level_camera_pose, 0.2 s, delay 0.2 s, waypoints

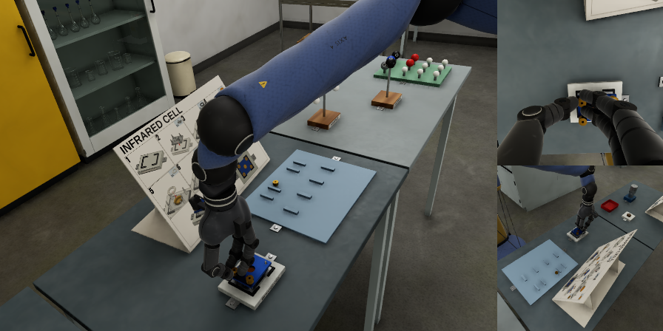R -97 630 547, -1 100 -1, 67 1 74, 1, tips 0 -14 176, 15 8 177, -15 12 179. Camera 684, -6 57 82, 100 10 0
R476657387499600499567501574001t500500500i500500500m500500500

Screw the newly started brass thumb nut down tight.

R476657388500600500600500498000t500503498i500499499m500496498
